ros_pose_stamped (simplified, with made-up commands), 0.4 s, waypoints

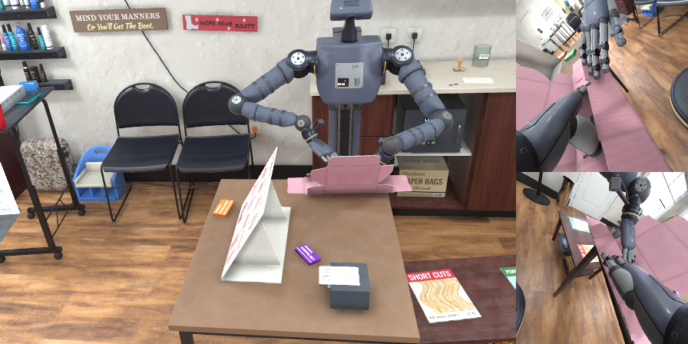R 369 -104 815, 6 6 -100, 63 77 8, 30, tips 56 104 75, 26 143 97, 4 154 102, -16 144 99, -40 122 85. L 488 42 787, 2 1 -100, -8 100 0, 91, tips 23 -46 80, 27 -147 93, 4 -157 98, -17 -146 96, -40 -123 85. Base. Camera 2164 -158 1828, -86 -12 -49, -10 99 -6
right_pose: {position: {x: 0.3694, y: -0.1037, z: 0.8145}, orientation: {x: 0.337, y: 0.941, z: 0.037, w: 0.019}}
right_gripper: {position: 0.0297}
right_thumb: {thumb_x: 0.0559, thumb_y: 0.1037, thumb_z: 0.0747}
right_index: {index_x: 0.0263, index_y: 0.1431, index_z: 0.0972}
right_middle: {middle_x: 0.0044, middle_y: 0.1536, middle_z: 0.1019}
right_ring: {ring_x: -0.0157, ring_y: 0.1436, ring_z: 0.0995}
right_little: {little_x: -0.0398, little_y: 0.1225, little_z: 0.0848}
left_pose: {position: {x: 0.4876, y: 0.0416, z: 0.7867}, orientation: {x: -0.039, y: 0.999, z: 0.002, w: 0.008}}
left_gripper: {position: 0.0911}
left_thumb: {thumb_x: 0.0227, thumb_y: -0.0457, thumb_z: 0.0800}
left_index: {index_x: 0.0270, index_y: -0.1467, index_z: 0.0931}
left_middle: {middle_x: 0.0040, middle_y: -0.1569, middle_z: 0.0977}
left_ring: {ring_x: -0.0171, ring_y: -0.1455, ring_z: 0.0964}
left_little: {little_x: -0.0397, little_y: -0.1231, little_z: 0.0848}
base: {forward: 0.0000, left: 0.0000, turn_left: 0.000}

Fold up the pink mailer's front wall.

right_pose: {position: {x: 0.3732, y: -0.1048, z: 0.8114}, orientation: {x: 0.341, y: 0.939, z: 0.036, w: 0.017}}
right_thumb: {thumb_x: 0.0566, thumb_y: 0.1032, thumb_z: 0.0748}
right_index: {index_x: 0.0265, index_y: 0.1423, index_z: 0.0977}
right_middle: {middle_x: 0.0042, middle_y: 0.1533, middle_z: 0.1021}
right_ring: {ring_x: -0.0221, ring_y: 0.1481, ring_z: 0.0904}
right_little: {little_x: -0.0395, little_y: 0.1222, little_z: 0.0852}
left_pose: {position: {x: 0.4856, y: 0.0451, z: 0.7769}, orientation: {x: -0.036, y: 0.999, z: 0.020, w: 0.002}}
left_gripper: {position: 0.0756}
left_thumb: {thumb_x: 0.0228, thumb_y: -0.0453, thumb_z: 0.0804}
left_index: {index_x: 0.0274, index_y: -0.1484, index_z: 0.0901}
left_middle: {middle_x: 0.0066, middle_y: -0.1476, middle_z: 0.1084}
left_ring: {ring_x: -0.0170, ring_y: -0.1454, ring_z: 0.0965}
left_little: {little_x: -0.0398, little_y: -0.1230, little_z: 0.0849}
base: {forward: -0.0001, left: 0.0000, turn_left: 0.000}
